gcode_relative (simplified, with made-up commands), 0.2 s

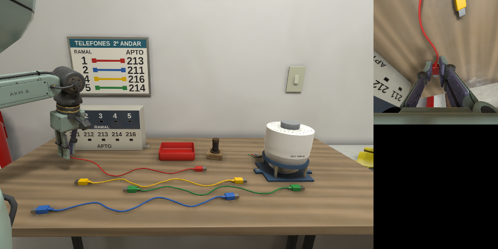R 701 237 72, 6 23 -97, -96 26 0, 16. Base. Camera 134 -243 362, 95 12 -29, 13 -99 1

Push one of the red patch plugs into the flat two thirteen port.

G91 G1 X6.5 Y-5.8 Z4.0 A0.0 B0.1 C-8.0 S0.0
